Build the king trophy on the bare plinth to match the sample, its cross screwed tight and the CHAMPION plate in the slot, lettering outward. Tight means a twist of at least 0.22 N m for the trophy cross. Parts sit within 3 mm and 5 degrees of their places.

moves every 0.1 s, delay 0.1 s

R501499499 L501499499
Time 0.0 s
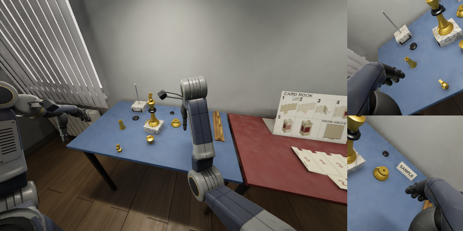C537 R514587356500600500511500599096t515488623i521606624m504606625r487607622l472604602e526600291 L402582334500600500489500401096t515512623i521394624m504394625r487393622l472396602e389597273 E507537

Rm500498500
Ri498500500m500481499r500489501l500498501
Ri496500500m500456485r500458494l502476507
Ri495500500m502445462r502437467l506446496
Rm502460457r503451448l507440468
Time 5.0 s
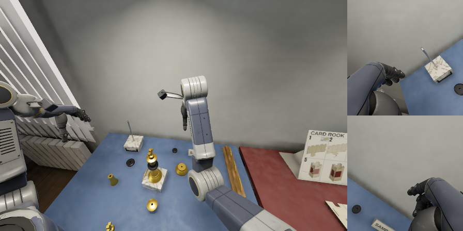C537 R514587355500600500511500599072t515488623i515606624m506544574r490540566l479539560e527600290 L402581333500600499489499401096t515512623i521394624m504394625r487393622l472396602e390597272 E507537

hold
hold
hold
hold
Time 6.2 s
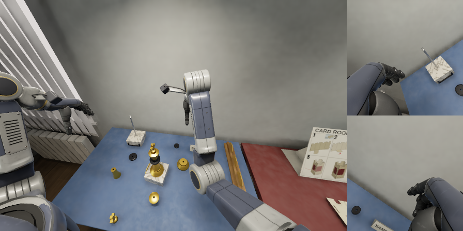C545 R523584356500600500518500598072t515488623i515606624m506544574r490540566l479539560e531597290 L410578342500600500481500402096t515512623i521394624m504394625r487393622l472396602e393594283 E511545

E523544
hold
hold
hold
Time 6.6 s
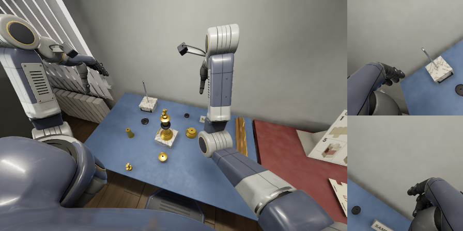C553 R533580356500600500526500597072t515488623i515606624m506544574r490540566l479539560e536594290 L420575351500600500474500404096t515512623i521394624m504394625r487393622l472396602e398590293 E515553

hold
hold
hold
R509506496501496499500t500504501i500496501
R518514493501491499500t500512501i500489501
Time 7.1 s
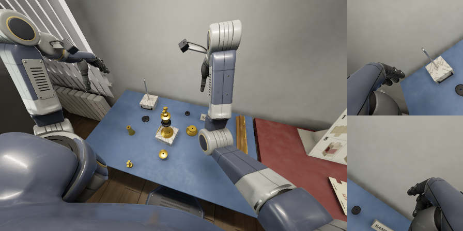C554 R536582355501600501522499598067t515490624i515602625m506544574r490540566l479539560e537595289 L420575351500600500474500404096t515512623i521394624m504394625r487393622l472396602e398590293 E516553

R526521490501486498500i500488501
R531524489502483498500t500513500i500487500
R533526488502483498500t500512500i500487500
R533527488502483497500t500513500i500487500
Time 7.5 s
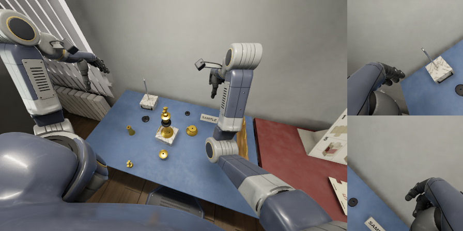C554 R547592352504600503500497600045t515505624i515587625m506544574r490540566l479539560e546606283 L420575351500600500474500404096t515512623i521394624m504394625r487393622l472396602e398590293 E516553

R532527488503482497500t500513500i500487500
R532526488503482498500t500512500i500488500
R532526488502482498500t500510500i500488500
R533526488502482498500t500508500i500496500
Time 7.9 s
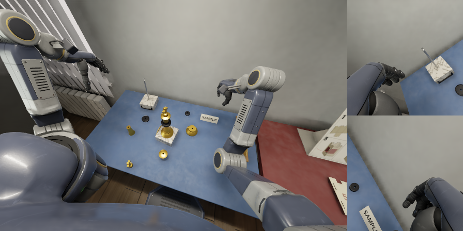C554 R563605347506599509469493595020t515521624i516569625m506544574r490540566l479539560e554615275 L420575351500600500474500404096t515512623i521394624m504394625r487393622l472396602e398590293 E516553

R533526488503482498500t500507500i500496500
R533527488503482498500t500503499i500495499l500500499
R533527488503482498500t501514496i502481495m500500498r500500498l500500498
R533526488503482498500t500503500i500497500m500500501r500501500l501500500
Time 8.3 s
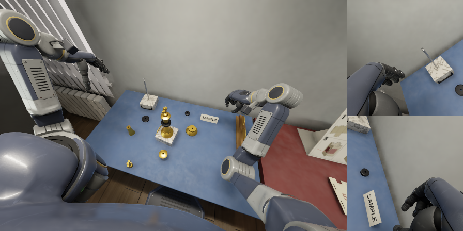C554 R576616343506599515447491584009t515529623i516562624m506544573r490540566l478539559e561620268 L419575351500600500474500404096t515512623i521394624m504394625r487393622l472396602e398590293 E516553

R532526488503482498500t501512497i501491497m500500499r500501498l501500499
R532527488503482498500t499495502i498509502m500500501r500500501l500500501
R533527487503482499500
R533526487503482499500t499492502
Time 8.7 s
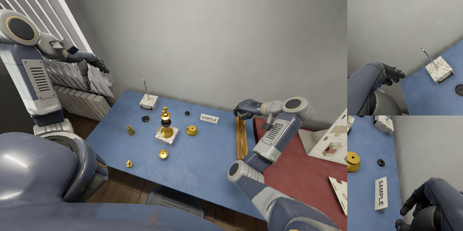C554 R592629337503598521423488563009t515529624i515564625m506544574r490540566l479539559e568621265 L419575351500600500474500404096t515512623i521394624m504394625r487393622l472396602e398590293 E516553

R533526488503482498500
R533526489503482498500
R533526488503483499500
R532525489504484499500
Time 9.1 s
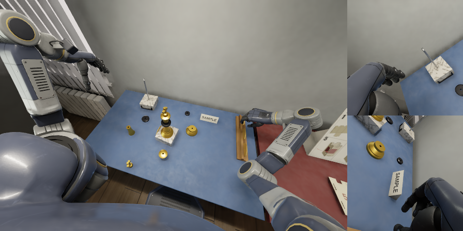C554 R606641333498596526409487540012t515527624i515565625m506544574r490540566l478539560e578617265 L419575351500600500474500404096t515512623i521394624m504394625r487393622l472396602e398590293 E516553

R525520491503487499500
R517513493502491499500
R508506495501495499500
R502501498
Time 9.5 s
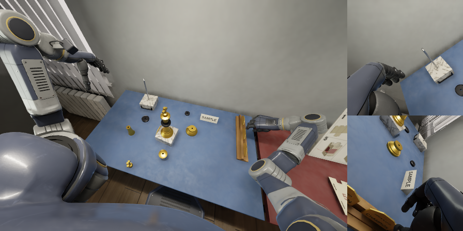C554 R612646331495596529405487528012t515527624i515565625m506544574r490540566l478539560e585614265 L419574351500600500474500404096t515512623i521394624m504394625r487393622l472396602e398590293 E516553

hold
hold
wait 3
R500499498
hold
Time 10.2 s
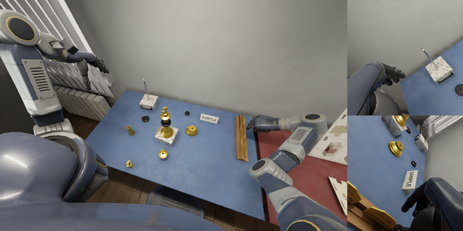C554 R612646331496596528405487528012t515527624i515565625m506544574r490540566l478539560e585614265 L419575351500600500474500404096t515512623i521394624m504394625r487393622l472396602e398590293 E516553

hold
hold
R497507501
R494514503
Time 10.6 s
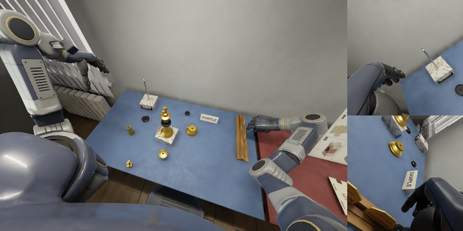C554 R612647331496596529405487529012t515527624i515565625m506544574r490540566l478539560e585614265 L419575351500600500474500404096t515512623i521394624m504394625r487393622l472396602e398590293 E516553

R493517504500499500500
R494517503
R496516501
R498514500
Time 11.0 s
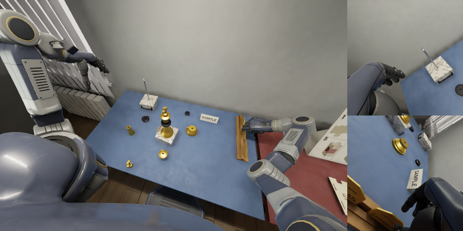C554 R609655333496596528405487528012t515527624i515565625m506544574r490540566l478539560e583616264 L419575351500600500474500404096t515512623i521394624m504394625r487393622l472396602e398590293 E516553

R500508499
hold
R500500499
Rt500504500i500498500
Rt500505500i500497500
